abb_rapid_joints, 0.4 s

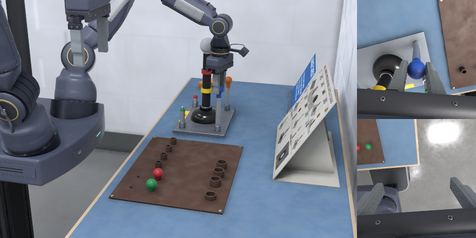R joints -6 2 -11 70 -20 106 -11, 366 -375 1228, 0 0 -100, 0 -100 0, 110. L joints 21 33 14 83 -31 64 -16, 516 342 934, 1 0 -100, -34 -94 0, 28. Torso joints 500. Base. Camera 774 -1291 1482, -22 90 -37, 97 24 1
T_ROB_R: MoveAbsJ [-5.8,1.6,-11.0,70.0,-20.5,105.6,-11.3], vmax, fine, tool0;
T_ROB_R: g_MoveTo 110.0;
T_ROB_L: MoveAbsJ [20.8,33.2,13.5,83.3,-30.5,63.7,-16.2], vmax, fine, tool0;
T_ROB_L: g_MoveTo 28.2;
Set_torso [500.0];
Set_base [0.0,0.0,0.0];

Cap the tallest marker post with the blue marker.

T_ROB_R: MoveAbsJ [-5.8,1.5,-11.0,70.1,-20.5,105.5,-11.3], vmax, fine, tool0;
T_ROB_L: MoveAbsJ [20.8,33.3,13.6,82.9,-30.3,64.2,-16.4], vmax, fine, tool0;
T_ROB_L: g_MoveTo 18.2;
Set_base [-0.2,-0.1,0.0];
